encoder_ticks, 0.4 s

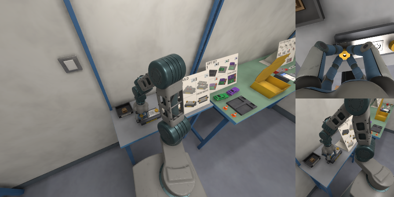R joints 9 -32 13 135 0 32 158, 476 85 63, 0 0 -100, -70 -71 0, 20, tips 0 -20 156, 19 0 157, 0 20 157, -20 0 156. Torso joints 589. Base. Camera 18 145 760, 66 -15 -74, -23 -97 0
2147,1684,2193,3588,2045,2410,3844,20,0,-20,156,19,0,157,0,20,157,-20,0,156,589,0,0,2048

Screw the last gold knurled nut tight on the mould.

2156,1669,2197,3584,2046,2411,3757,15,0,-20,155,19,0,156,0,20,156,-20,0,156,589,0,0,2048
